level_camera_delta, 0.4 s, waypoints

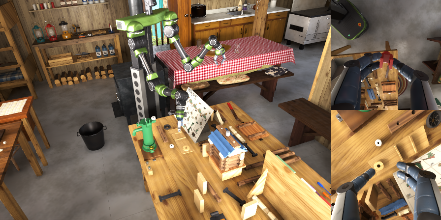R 38 1008 1346, -5 100 6, 15 -5 99, 47, tips 0 -33 146, 12 32 147, -12 32 146. L 450 819 2048, 1 100 1, 99 -1 13, 18, tips 0 18 144, 12 -17 145, -12 -17 145. Base. Camera 1190, -4 54 84, 100 7 0

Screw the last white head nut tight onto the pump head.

R433600486494487493501t500500500i500500500m500500500 L500500500500500500485t500477490i500520491m500522490 B500500500
